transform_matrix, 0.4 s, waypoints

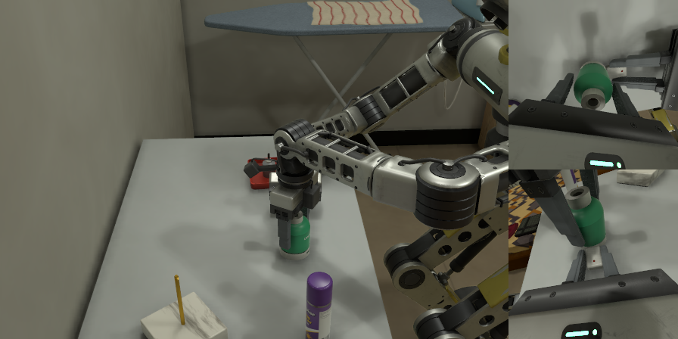R 499 56 19, 16 87 -47, 98 -18 0, 27. L 508 104 53, 0 0 -100, -60 -80 0, 70. Base. Camera 662 963 769, -8 -83 -55, -99 11 -3
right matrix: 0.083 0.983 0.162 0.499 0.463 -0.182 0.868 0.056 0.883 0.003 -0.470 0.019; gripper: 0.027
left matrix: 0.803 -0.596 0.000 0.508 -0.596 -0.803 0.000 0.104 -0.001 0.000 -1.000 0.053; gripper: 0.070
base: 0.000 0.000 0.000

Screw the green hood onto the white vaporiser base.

right matrix: 0.084 0.983 0.161 0.498 0.461 -0.182 0.868 0.056 0.883 0.002 -0.469 0.019; gripper: 0.018
left matrix: 0.994 0.112 -0.001 0.508 0.112 -0.994 0.000 0.105 -0.001 0.000 -1.000 0.053
